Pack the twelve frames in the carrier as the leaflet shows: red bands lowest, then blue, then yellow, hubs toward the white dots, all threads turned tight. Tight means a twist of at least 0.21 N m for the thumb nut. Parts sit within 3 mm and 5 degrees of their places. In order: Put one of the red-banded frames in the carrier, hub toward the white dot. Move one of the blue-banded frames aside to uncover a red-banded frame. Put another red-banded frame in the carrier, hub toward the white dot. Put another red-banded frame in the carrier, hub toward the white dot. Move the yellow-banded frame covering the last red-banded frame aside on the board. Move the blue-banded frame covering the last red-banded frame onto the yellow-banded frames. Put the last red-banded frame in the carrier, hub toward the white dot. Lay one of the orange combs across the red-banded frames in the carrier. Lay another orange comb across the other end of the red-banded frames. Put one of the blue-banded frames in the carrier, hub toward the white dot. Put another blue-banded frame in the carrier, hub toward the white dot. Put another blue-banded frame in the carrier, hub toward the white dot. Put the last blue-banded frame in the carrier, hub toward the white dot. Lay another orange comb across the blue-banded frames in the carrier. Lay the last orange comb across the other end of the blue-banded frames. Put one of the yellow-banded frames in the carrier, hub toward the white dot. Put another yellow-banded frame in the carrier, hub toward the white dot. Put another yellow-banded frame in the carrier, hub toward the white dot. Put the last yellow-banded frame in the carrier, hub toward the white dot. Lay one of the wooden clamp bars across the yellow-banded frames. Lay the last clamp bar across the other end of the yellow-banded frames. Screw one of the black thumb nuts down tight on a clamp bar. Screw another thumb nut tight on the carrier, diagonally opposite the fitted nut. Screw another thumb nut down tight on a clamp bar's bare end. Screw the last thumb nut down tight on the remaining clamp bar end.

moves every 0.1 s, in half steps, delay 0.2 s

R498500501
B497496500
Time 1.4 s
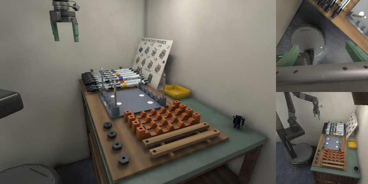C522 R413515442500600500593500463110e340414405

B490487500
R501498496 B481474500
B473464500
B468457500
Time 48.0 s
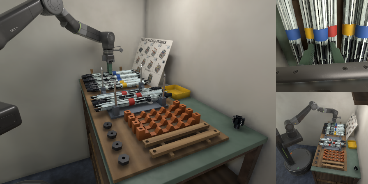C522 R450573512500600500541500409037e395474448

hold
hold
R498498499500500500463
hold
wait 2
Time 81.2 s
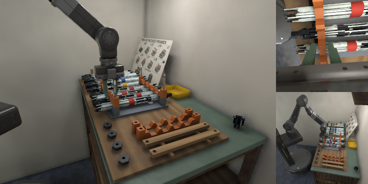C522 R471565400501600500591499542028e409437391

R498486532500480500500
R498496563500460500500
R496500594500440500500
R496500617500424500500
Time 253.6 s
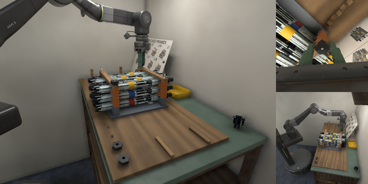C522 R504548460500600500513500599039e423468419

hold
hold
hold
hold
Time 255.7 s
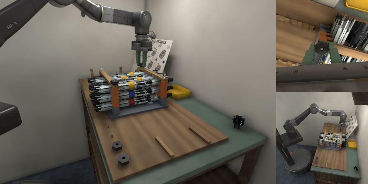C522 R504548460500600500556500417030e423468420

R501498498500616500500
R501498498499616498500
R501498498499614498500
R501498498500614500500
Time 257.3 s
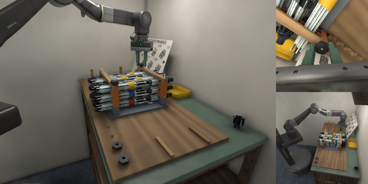C522 R504548460500600501409500541030e423468419

R499498496500498500509
hold
hold
hold
R496498499500500500500
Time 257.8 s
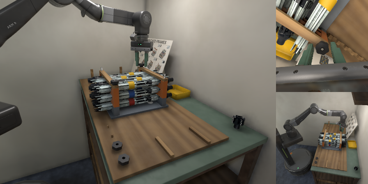C522 R504548459500600501409500541040e423468419

R496498499500496500500
R498496501500476500500
R498496501500450500500
R498498499500420500500
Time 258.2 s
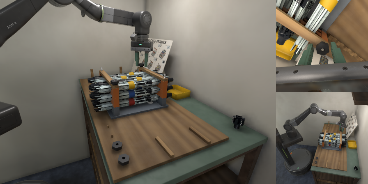C522 R504548460500600501406500534039e423468419

R498498499500396500500
R498498499500388500500
R498498499499386498500
R498498499499384498500
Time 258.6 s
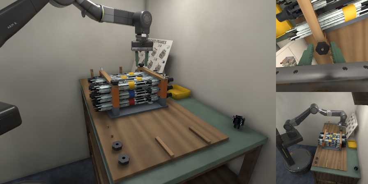C522 R504548460500600500407500464039e423468419

R498498499500384500500
R498498499500384500500
R498498499500386500500
R496496499500386500500
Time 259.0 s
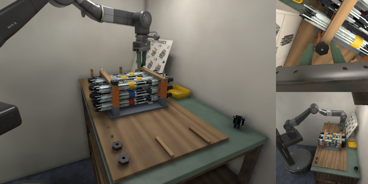C522 R504548460500600500468500405039e423468419

R496498499500384500500
R498498499500384500500
R498498499500386500500
R498498499500386500500
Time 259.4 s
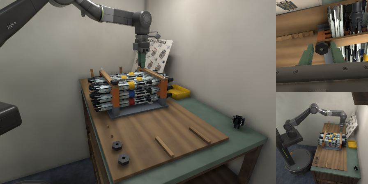C522 R504548460500600500552500415039e423468419

R498498499499384498500
R498498499499384498500
R498496499500386500500
R498496499500386500500
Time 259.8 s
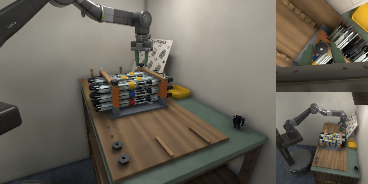C522 R504548460500600500599500485039e423468419

R498498499500384500500
R498498499500384500500
R498498499500386500500
R498498499501386498500
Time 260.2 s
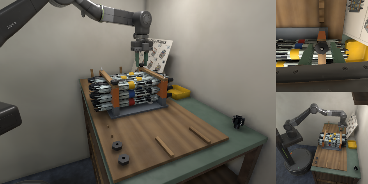C522 R504548460500600500575500566039e423468419

R498498501501388498500
R498496499500408500500
R498498499500434500461
R498498499500466500500
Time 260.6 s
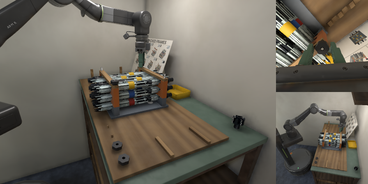C522 R504548460500600500505500600039e423468419

R498498499500490500500
hold
hold
hold
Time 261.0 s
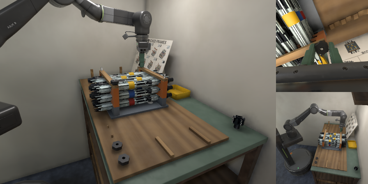C522 R504548460500600501490499599031e423468419

R497498497500504500500
R497498497500524500500
R497498497500550500500
R498498499500580500500
R498498499500604500500
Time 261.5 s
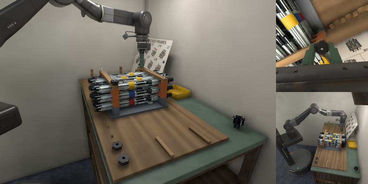C522 R504548460500600501508499600031e423468419

R498498499500614500500
R498498499500616500500
R498498499500616500500
R498498499500616500500
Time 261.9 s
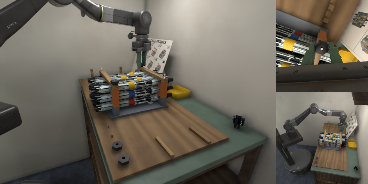C522 R504548460500600500579499562031e423468419

R498498499500616500500
R498498501500614500500
R500498500501614502500
R500498500501616502500
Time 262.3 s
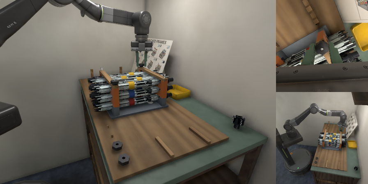C522 R504548460501600500598499479031e423468419

R500498500500616500500
R500498500502616499500
R500498500502616499500
R502498499502616499500
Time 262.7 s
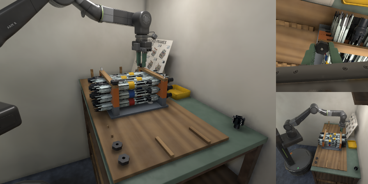C522 R504548460500600500547500412031e423468420

R502498499500614500500
R501498498500614500500
R501498498501616498500
R501498498499616498500
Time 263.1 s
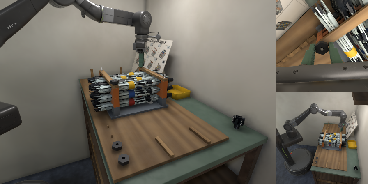C522 R504548460499600500463500407031e423469420

R501498498499616498500
R501498498499616498500
R501498496500616500500
R501498496500612500500
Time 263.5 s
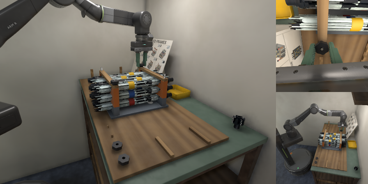C522 R504548460500600500405500469031e423468420

R501498496500590500500
R499498496500564500500
R499498496500536500500
hold
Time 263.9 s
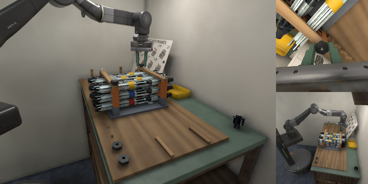C522 R504548460500600501407500536031e423468419

hold
hold
R499498496500500500510
R499498496500500500508
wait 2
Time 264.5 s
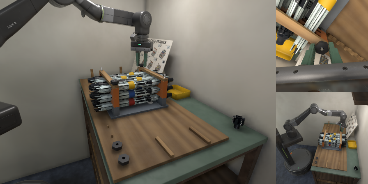C522 R504548460500600501409500542031e423468419

hold
hold
R498498499500486500500
R498498499500464500500
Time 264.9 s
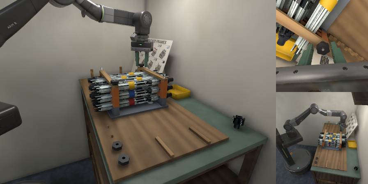C522 R504548460500600501409500541041e423468419

R498498499499434498500
R498498499499406498500
R498496499500390500500
R498498499500386500500
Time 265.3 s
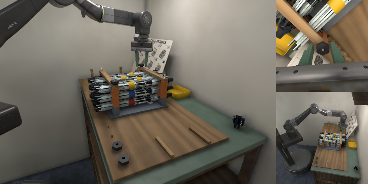C522 R504549460500600500400500506039e423468419

R498498499500386500500
R496498501500384500500
R496498501500384500500
R498498499500386500500
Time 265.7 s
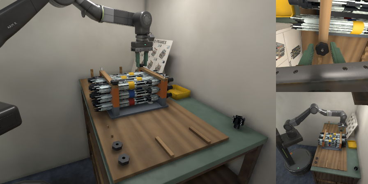C522 R504548460500600500431500428039e423468419

R498496499500386500500
R498498499500384500500
R498498499499384498500
R498498499499386498500
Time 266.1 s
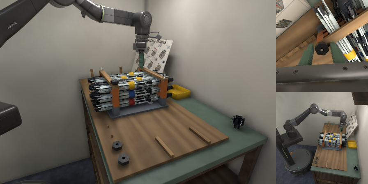C522 R504548460500600500511500401039e423468420

R498496499500386500500
R498498499500384500500
R498498499500384500500
R496498499500386500500
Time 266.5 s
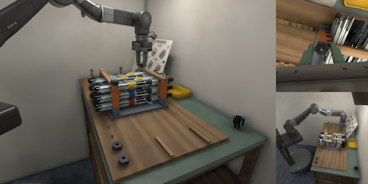C522 R504548460500600500583500444039e423468420

R498498499500386500500
R498498499500384500500
R498498499499384498500
R498498499501386498500
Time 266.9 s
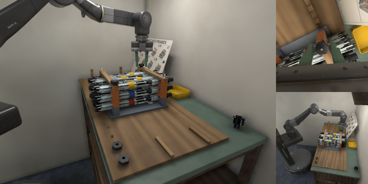C522 R504548460500600500596500528039e423468420

R498496499500386500500
R498496499500384500500
R498498499500398500500
R498498499500422500500
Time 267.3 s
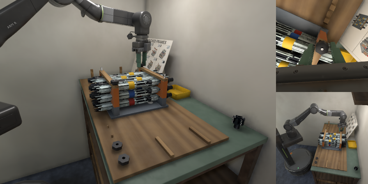C522 R504548460500600500541500591039e423468419

R498498499500450500461
R498498499500478500500
hold
hold
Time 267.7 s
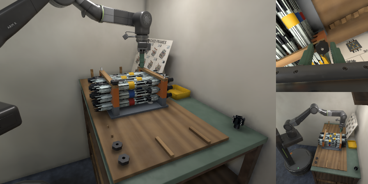C522 R504548460500600500490500600039e423468419

hold
hold
R499498498499512498500
R498498499499534498500
R498498499500564500500
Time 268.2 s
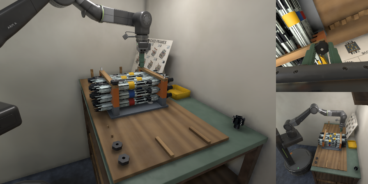C522 R504548460500600500491500600029e423468420

R498498499500590500500
R499498498500604500500
R499498498500610500500
R499498498500610500500
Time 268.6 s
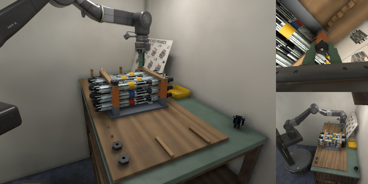C522 R504548460500600500543500590029e423468419

R499498498500610500500
R499498498500610500500
R499498498500610500500
R499498498500610500500
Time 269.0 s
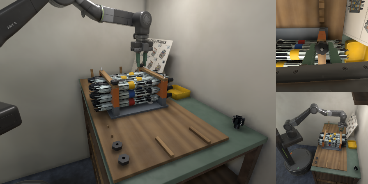C522 R504549460500600500596500529029e423468419

R499498498500610500500
R500498500500610500500
R500498500500610500500
R500498500500610500500
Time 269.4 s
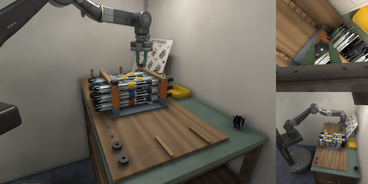C522 R504549460500600500586500449029e423468419

R499498498500612500500
R501498498500612500500
R501498498500610500500
R501498498500610500500
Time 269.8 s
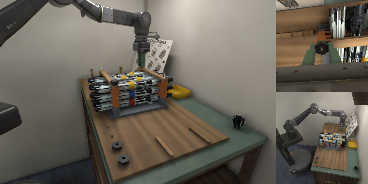C522 R504549460500600500519500402029e423468420

R501498498500610500500
R501498498500610500500
R501498498500610500500
R501498498502600499500
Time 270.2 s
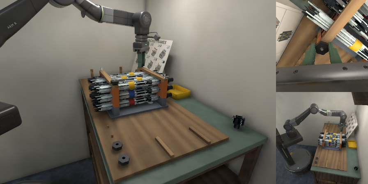C522 R504549460500600500440500420029e423468420

R501498498500580500500
R501498496500560500500
R501498496500546500500
R501498496500534500500
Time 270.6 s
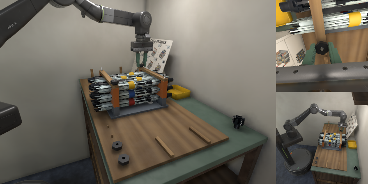C522 R504549460500600500403500474029e423469420

R501498498499526498500
R501498498499516498500
R501498498499508498500
hold
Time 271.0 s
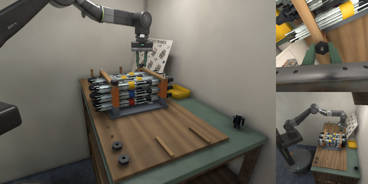C522 R504549460499600500400499496029e423469420

hold
R501498498499504498513
hold
hold
hold
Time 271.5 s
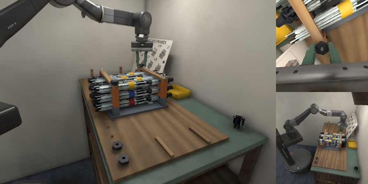C522 R504549460500600500400500498030e423469420

hold
R496496499
hold
hold
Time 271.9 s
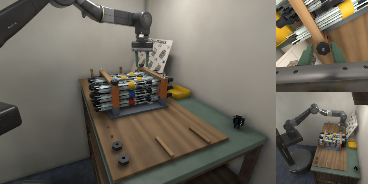C522 R505549460500600500400500499042e423468420

hold
R498482499
R498466499
R498458499
R497462495500498500500
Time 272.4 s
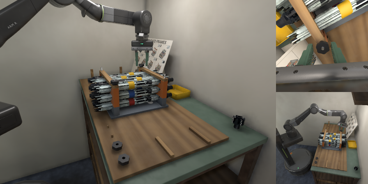C522 R504545460500600500400500499042e423467419

R494476477500490500500
R490490455500480500500
R486498423500464500500
R481498397500452500500
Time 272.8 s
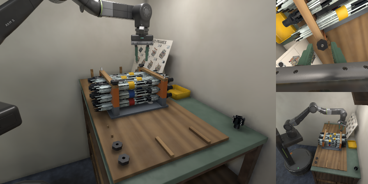C522 R504540455500600500400500491042e421462416

R478496378500444500500
R475496372500440500500
R476498370500438500500
R476498370500438500500
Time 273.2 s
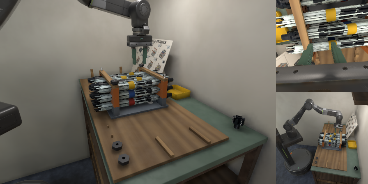C522 R500540430500600500412500452042e417448402

R476498370498438501500
R476498370498438501500
R476500370498438501500
R476502368500438500500
